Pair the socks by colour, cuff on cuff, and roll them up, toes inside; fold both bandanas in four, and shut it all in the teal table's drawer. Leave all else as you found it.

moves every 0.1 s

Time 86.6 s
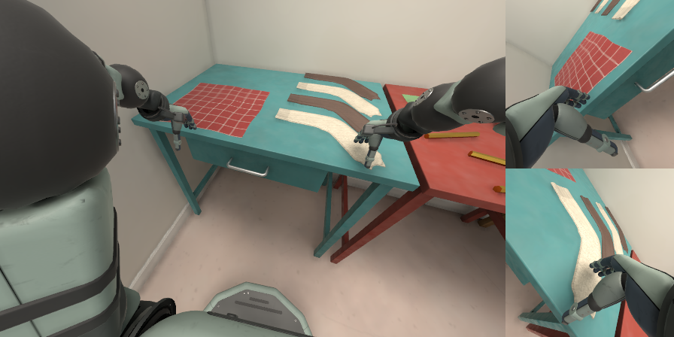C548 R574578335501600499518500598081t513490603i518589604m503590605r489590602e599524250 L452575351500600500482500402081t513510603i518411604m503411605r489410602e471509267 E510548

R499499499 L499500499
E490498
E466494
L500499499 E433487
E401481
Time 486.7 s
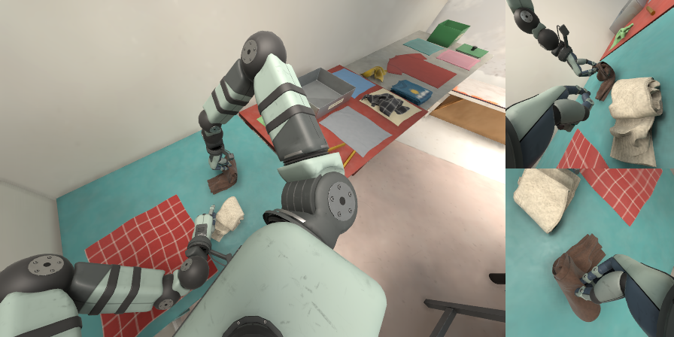C558 R474655347552582524426557465003t514526606i519542605m503541606r490538602e506544341 L462654291495593537511538408000t527434579i524408602m505466553r492468549e412583245 E448558

hold
hold
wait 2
R496501494503497497500
R492503491505495493500
R490503490505493491500
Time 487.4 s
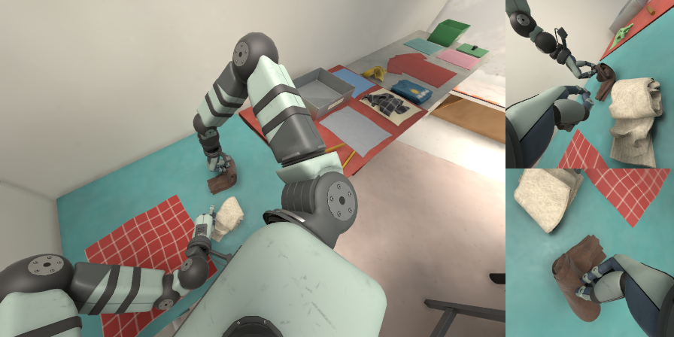C558 R471655346555578529430562465003t514526606i519542605m503541606r490538602e500544338 L462654291495593537511538408000t527434579i524408602m505466553r492468549e411583245 E448558

R491503489505493491500
R492504490506493491500
R492504490506493491500
R491503490505494491500
R492503490505494492500e475511483
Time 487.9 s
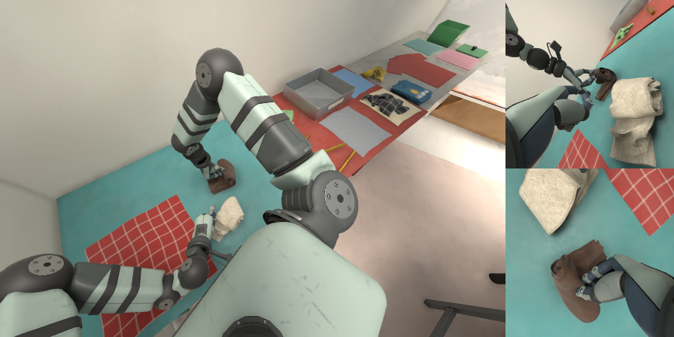C558 R467657342563565544447576464003t514526606i519542605m503541606r490538602e483547329 L462654291495593538511538408000t527434579i524408602m505466553r492468549e412583245 E448558

R493505492505494494500
R494506493503495496500
R493507493502495497500
R493507493503495497500
R493506493503496497500
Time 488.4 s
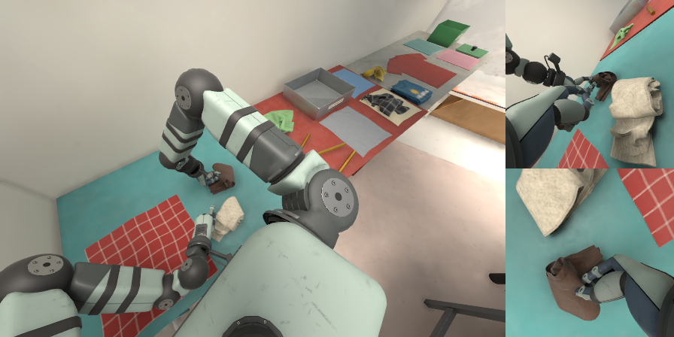C558 R463660339563556554457583464003t514526606i519542605m503541606r490538602e474552322 L462654291495593537511538408000t527434579i524408602m505466553r492468549e412583245 E448558

R494506493502496497500
R496506495501496499500
R498507497500497501500
R499506498499498501500
R500505498499498501500
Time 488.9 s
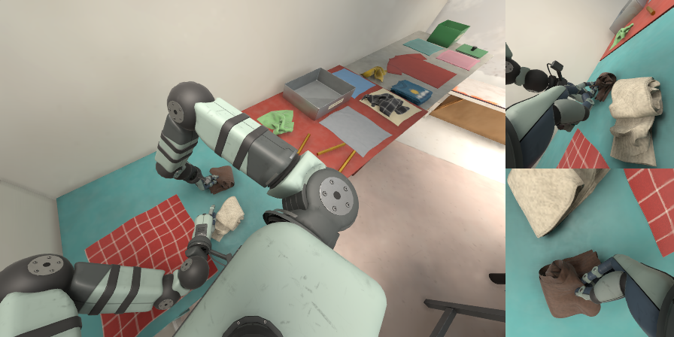C558 R461664337560554559461584463003t514526606i519542605m503541606r490538602e471556319 L462654291495593538511538408000t527434579i524408602m505466553r492468549e412583246 E448558

R500503498
hold
hold
hold
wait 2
R502500500
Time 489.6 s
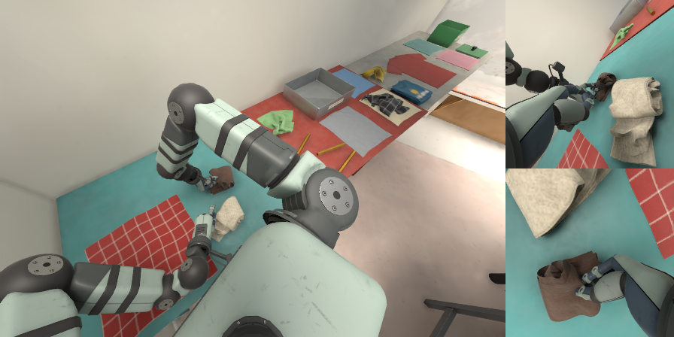C558 R460665337559555559461584462003t514526606i519542605m503541606r490538602e471556319 L462654291495593538511538408000t527434579i524408602m505466553r492468549e412583246 E448558

hold
R501499500
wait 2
R499501498
R497502496
hold
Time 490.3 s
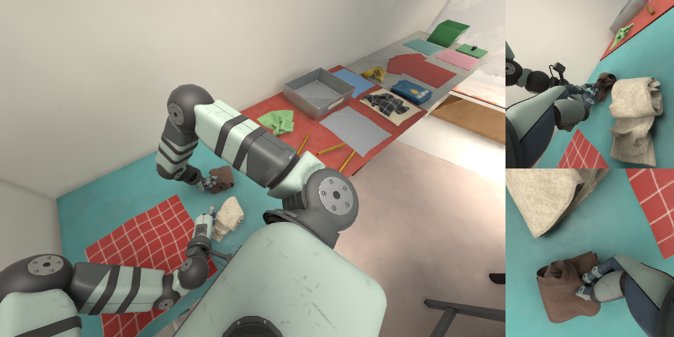C558 R460666337559555559461584462003t514526606i519542605m503541606r490538602e470557319 L462654291495593538511538408000t527434579i524408602m505466553r492468549e412583245 E448558

hold
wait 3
R500498499
R499496498t500517495i498494498m500496498r499502500
R498495498t499507497i499504500m500505499r499510501
R498495497t499498498i499512500m500513500r499514501
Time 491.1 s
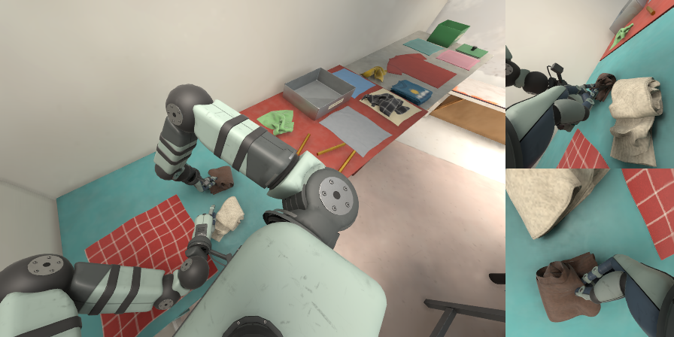C558 R459665336559555559461584462003t514526606i519542606m503541606r489539602e470556318 L462654291495593538511538408000t527434579i524408602m505466553r492468549e412583245 E448558

R496494496499501501500t499495499i500515501m500515499r500515500
R494492494497501503500i499516499m500513499
R493491494496502504500i499509498m500506499r501506499
R493491495496502504500i499502499
R496489497494503506500i500498500
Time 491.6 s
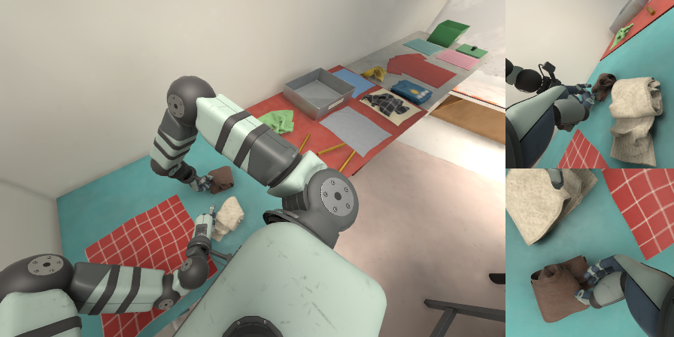C558 R456661334558560555456580459024t513522605i518559605m503557605r489556602e472552320 L462654291495593538511538408000t527434579i524408602m505466553r492468549e412583246 E448558

R499486499492504509500m500499500r500501500
R501484500492505510500
R501484501492505510500
R501485501492504510500
R501486500492504509500
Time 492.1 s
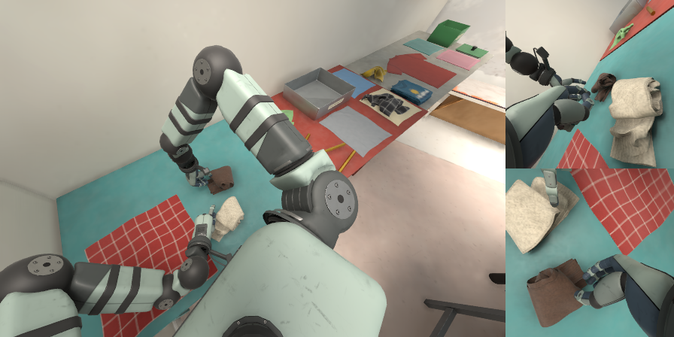C558 R455654333549578539439563452023t513521605i518557606m503557605r489557602e486544330 L462654291495593538511538408000t527434579i524408602m505466553r492468549e412583245 E448558

R501491499495503506500e517498512
Re506502506
hold
hold
hold
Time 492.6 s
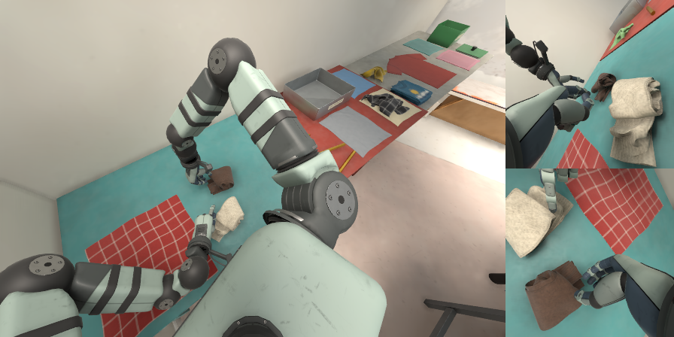C558 R455652333546582534434557451023t513521605i518557606m503556605r489557602e491544333 L462654291495593538511538408000t527434579i524408602m505466553r492468549e412583245 E448558

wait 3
R500499499
hold
hold
R508497504497502505500t500497500i500503500m500504500r500504500 L492498492500501500500
R515494508494504510500t500494500i500507500m500507500r500507500 L483496486500503500500
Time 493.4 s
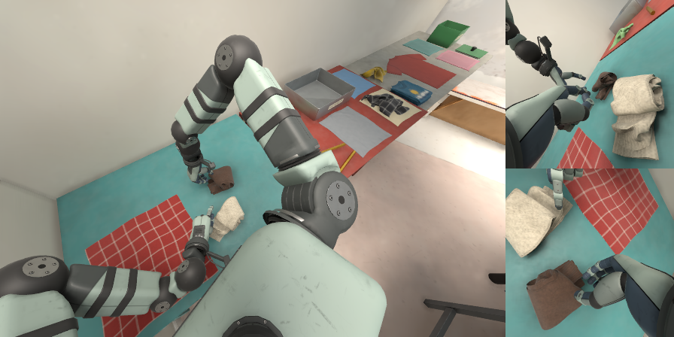C558 R456652334544584532432555451024t513521605i518557606m503557605r489558602e494543335 L461654290496593537510538408000t527434579i524408602m505466553r492468549e411582245 E448558

R518493509493505512500t500490500i500510500m500510500r500510500 L480495484500504500500
R518494509492506512500t500489500i500511500m500511501r500511500 L480495484500504500500
R517494509492506512500t500489500i500511500m500511501r500511500 L480496485500504500500
R517494509493506512500t500492500m500508500 L479496485500504499500
R517494508493505512500 L479495485500503499500
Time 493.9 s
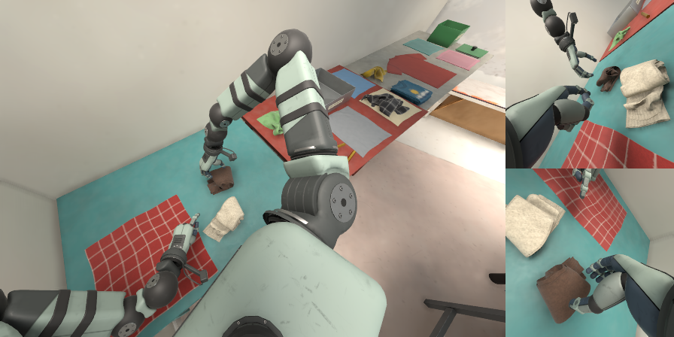C558 R465649339524596514416527453054t513506605i518573606m503573606r489573602e520545345 L448651282499593538502538407000t527434579i524408602m505466553r492468549e402572235 E448558

R517495508493505512500 L480496485500503500500
R515499507493505512500 L480497485500504500500
R513505505494505513500 L481498486500504500500
R513507505495506513500 L481498487500504500500
R513507505495506513500e540527498 L481498487499504500500
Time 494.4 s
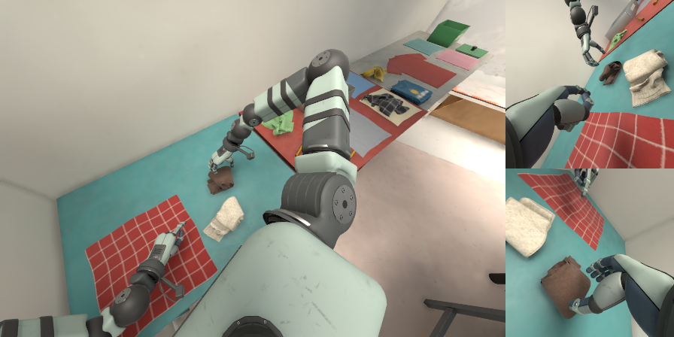C558 R472651342500600501408500461056t513505605i518574606m503574605r489574602e544554347 L437650275502593537495537407000t527434579i524408602m505466553r492468549e397563226 E448558

R513507505495506513500 L480498487499503500500
R513507504495505513500 L481498488500503500500
R513507504495505513500 L481498487500504500500
R512508504495505513500 L481499487499504500500
R508509503496503512500 L482499489499503500500
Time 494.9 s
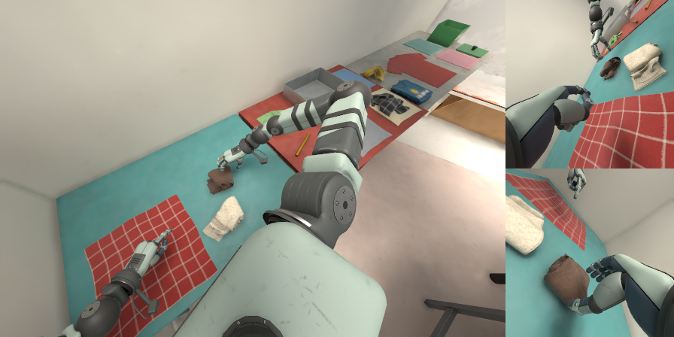C558 R477655345475597492408474471056t513505605i518574606m503574605r489574602e562569343 L426649269504593535488536407000t527434579i524408602m505466553r492468549e396555219 E448558

R504510500497501510500 L484500492500503500500
R502510499497500510500 L485500492500503500500
R501509499497500510500 L486500492500502500500
R501509499497500510500 L487500492500502500500
R501509499497500510500 L486499492500503500500
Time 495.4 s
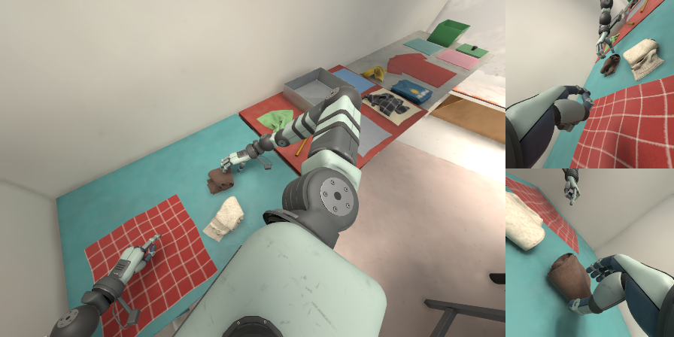C558 R477660345457589487414455474056t513505605i518574606m503574605r489574602e560574344 L418649265506594535484535408000t527434579i524408602m505466553r492468549e395552215 E448558

R501510498498500510500 L486499492499503500500
R501510498498500510500 L486500492500503500500
R501510499497500510500 L486500492500503500500
R501509498497500510500 L487499492
R501505497498500506500 L492499495500501500500
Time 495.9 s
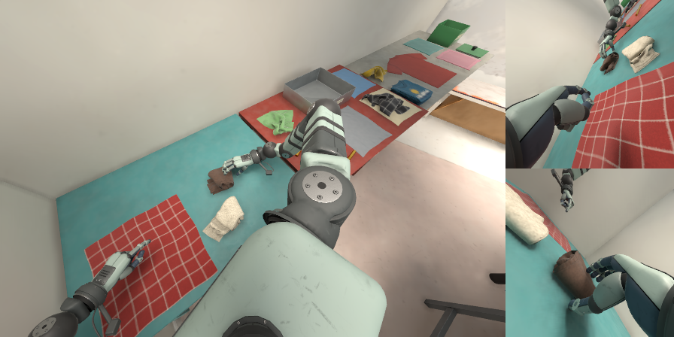C558 R477665345443580483423440477056t513505605i518574606m503574605r489574602e552584347 L411649261508594534479534408000t527434579i524408602m505466553r492468549e395550211 E448558

R501501498
hold
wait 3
L499500499
R500499498
hold
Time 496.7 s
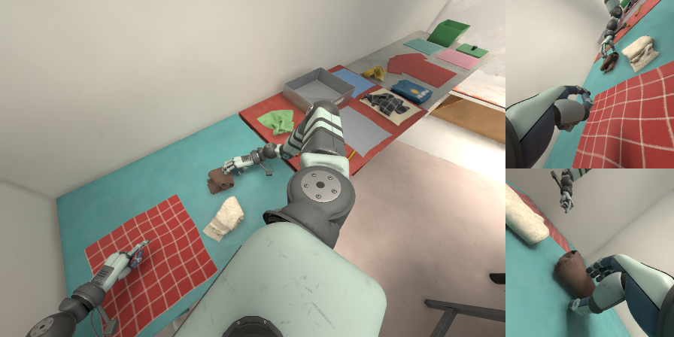C558 R477665345442579482424439477056t513505605i518574606m503574605r489574602e551585347 L410649261508594534479534409000t527434579i524408602m505466553r492468549e395550211 E448558

hold
hold
R499500499502500493500
R498501499505500487500
R498502499505500484500
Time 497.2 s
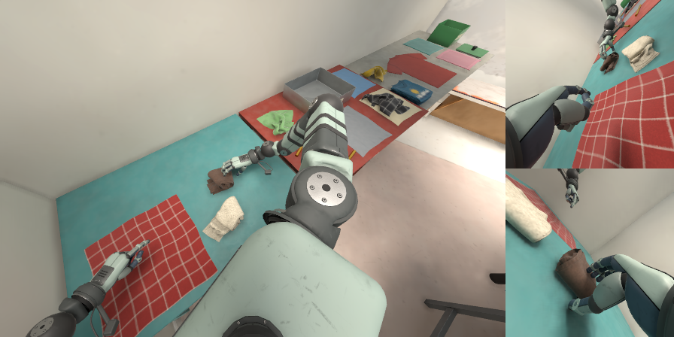C558 R477666345452587486417450475056t513505605i518574606m503574605r489574602e552580347 L410649261508594534479534409000t527434579i524408602m505466553r492468549e395550211 E448558

R498502498505500483500
R498502498505500483500
R498502498505500484500
R499501499503500490500
hold
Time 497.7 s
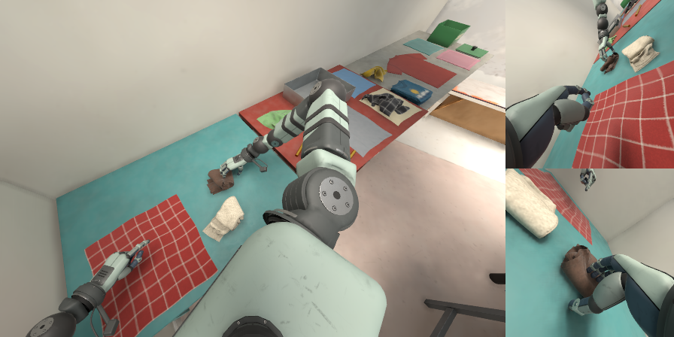C558 R477668345475596492408474472056t513505605i518574606m503574605r489574602e550571348 L410649261508594534479535409000t527434579i524408602m505466553r492468549e395550211 E448558

hold
Ri500499499
Rm500499500
R501500499
hold
R501500499
hold
Ri499499501
hold
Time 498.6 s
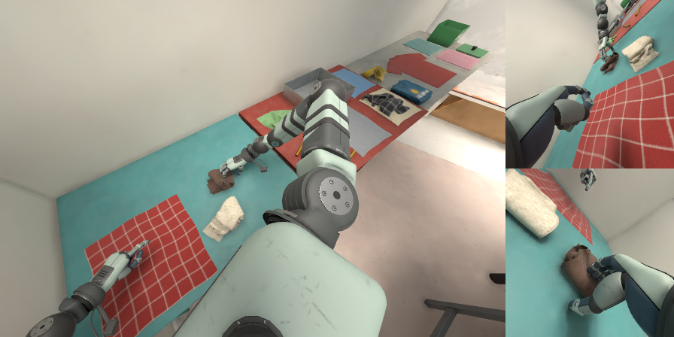C558 R477668345475597492408474472056t513505605i517574605m503574605r489574602e550571348 L410649261508594534479535409000t527434579i524408602m505466553r492468549e395550211 E448558

R500500499500500501500t500502500i500494501m500496500r500496500
R499500499500501502500t500504500i500495500m500495500r500495500
R498500498500501503500m500495500r500495500
R497500498500500503500t500503500i500496500m500495500r500495500
R497499498499500503500t500503500i500495500m500495500r500495500
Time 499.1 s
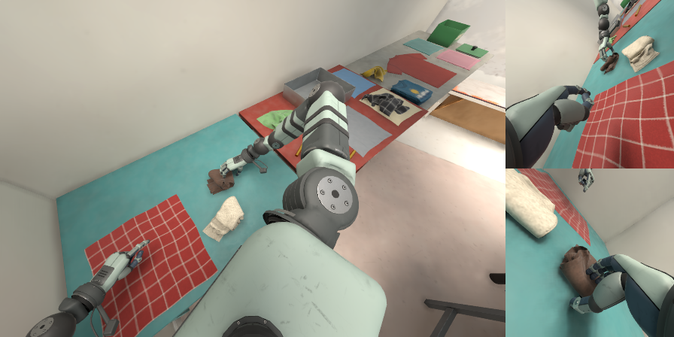C558 R476668344471595492409469472047t513509605i517568605m503568605r489568602e550572348 L410649261508594534479535409000t527434579i524408602m505466553r492468549e395550211 E448558

R498499498499500504500t500504500i500495500m500495500r500495500
R499500499499500505500i500495500m500495500r500495500
R498500499499500505500t500504500i500495500m500495500r500495500
R498500498498500505500t500504500i500495500m500495500r500495500
R498500498498500506500t500505500i500494500m500495500r500495500
